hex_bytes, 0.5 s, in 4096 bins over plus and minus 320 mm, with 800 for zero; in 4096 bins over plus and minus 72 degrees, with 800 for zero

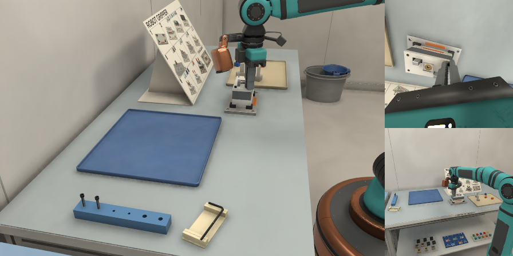R 167 408 1005, 0 100 0, 24 0 -97, 7. Camera 495, -1 48 87, 100 2 0

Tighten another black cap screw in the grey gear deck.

7FD7FE800800800800CD8
